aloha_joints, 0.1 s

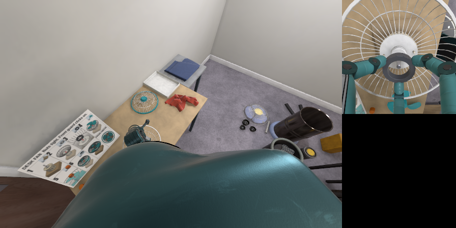R joints -11 -10 126 -8 -77 -168, 372 41 185, -1 0 -100, -100 4 1, 49, tips 0 -33 152, 28 16 152, -29 16 152. Torso joints 842. Base. Camera 89 -29 920, 44 -21 -87, -44 -90 0
[-0.189, -0.173, 2.193, -0.146, -1.343, -2.929, 0.33, 0.000, -0.033, 0.152, 0.028, 0.016, 0.152, -0.029, 0.016, 0.152, 0.842, 0.000, 0.000, 0.000]

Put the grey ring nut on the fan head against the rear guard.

[-0.182, -0.203, 2.126, -0.138, -1.233, -2.928, 0.23, 0.000, -0.008, 0.141, -0.003, -0.002, 0.135, 0.001, -0.003, 0.136, 0.842, 0.000, 0.000, 0.000]
